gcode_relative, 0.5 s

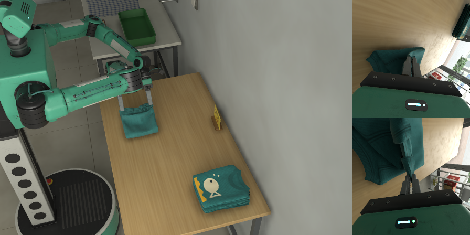R 417 68 89, -1 -65 -76, -1 -76 65, 6. L 565 71 89, 0 -65 -76, 0 -76 65, 4. Base. Camera 319 -1431 1438, 18 70 -69, 96 -27 -3

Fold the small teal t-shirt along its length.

T1 G91 G1 X0.4 Y19.5 Z-26.6 A-3.6 B0.0 C0.3 S5.6
T2 G91 G1 X0.2 Y19.3 Z-26.4 A-3.4 B0.1 C-0.1 S4.4
